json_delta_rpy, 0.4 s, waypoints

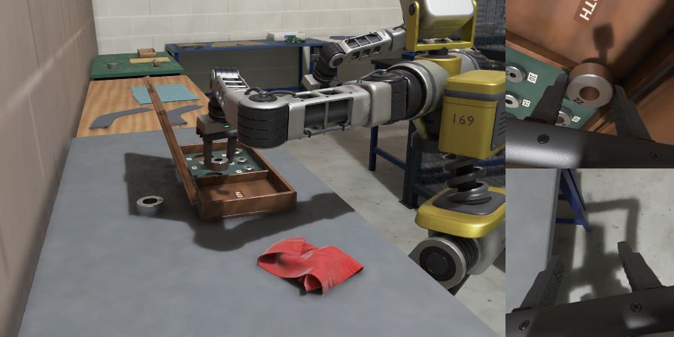R 530 -155 118, 52 -14 -84, -25 -97 1, 64. L 416 354 85, 24 -7 -97, 27 96 0, 50. Base. Camera -448 1117 470, 66 -67 -34, -72 -69 -2

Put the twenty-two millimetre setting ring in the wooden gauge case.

{"right": {"position": {"x": 0.0, "y": -0.3, "z": 0.0}, "rotation": {"roll": 0.1, "pitch": 0.0, "yaw": 0.0}}, "left": {"position": {"x": 39.7, "y": -29.3, "z": 1.4}, "rotation": {"roll": -0.1, "pitch": -0.6, "yaw": 2.6}, "grip": 0.38}, "base": {"forward": -0.1, "left": 0.0, "turn_left": 0.0}}
